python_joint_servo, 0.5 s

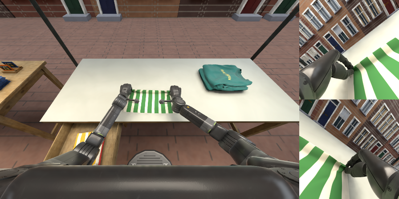R joints 28 29 -54 86 -31 -47 81, 582 -172 832, 55 -4 -83, 83 -6 55, 0, tips 15 41 125, 19 53 126, 2 47 126, -12 47 121, -28 50 109. L joints 17 13 -24 83 -18 -28 39, 599 154 833, 55 -4 -83, -83 6 -56, 0, tips 15 -36 125, 20 -51 126, 9 -51 127, -13 -47 121, -27 -49 109. Torso joints 364. Base. Head 0 54. Camera 67 0 1446, 58 0 -81, 0 -100 0
right.servo_j([0.490, 0.501, -0.942, 1.504, -0.538, -0.827, 1.419])
right.gripper.move(0.000)
right.move_thumb(0.015, 0.041, 0.125)
right.move_index(0.019, 0.053, 0.126)
right.move_middle(0.002, 0.047, 0.126)
right.move_ring(-0.012, 0.047, 0.121)
right.move_little(-0.028, 0.050, 0.109)
left.servo_j([0.293, 0.226, -0.419, 1.441, -0.320, -0.483, 0.682])
left.gripper.move(0.000)
left.move_thumb(0.015, -0.036, 0.125)
left.move_index(0.020, -0.051, 0.126)
left.move_middle(0.009, -0.051, 0.127)
left.move_ring(-0.013, -0.047, 0.121)
left.move_little(-0.027, -0.049, 0.109)
torso.move(0.364)
base.move(0.000, 0.000, 0.000)
head.move(0.001, 0.942)

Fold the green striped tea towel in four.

right.servo_j([0.506, 0.490, -0.939, 1.475, -0.533, -0.810, 1.416])
right.move_thumb(0.019, 0.074, 0.108)
right.move_index(0.020, 0.035, 0.118)
right.move_middle(0.005, 0.038, 0.120)
right.move_little(-0.028, 0.049, 0.109)
left.servo_j([0.314, 0.218, -0.420, 1.411, -0.317, -0.474, 0.680])
left.move_thumb(0.019, -0.071, 0.108)
left.move_index(0.019, -0.031, 0.116)
left.move_middle(0.005, -0.039, 0.120)
head.move(-0.001, 0.941)
